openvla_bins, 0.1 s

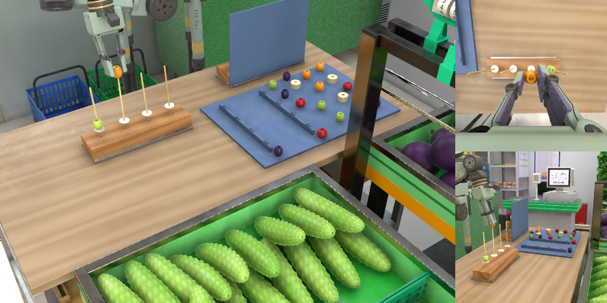R -287 -217 1436, 16 91 39, -85 33 -42, 24. Base. Camera 934, -1 -79 -61

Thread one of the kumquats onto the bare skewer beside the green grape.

128 134 132 128 128 128 45 128 128 128
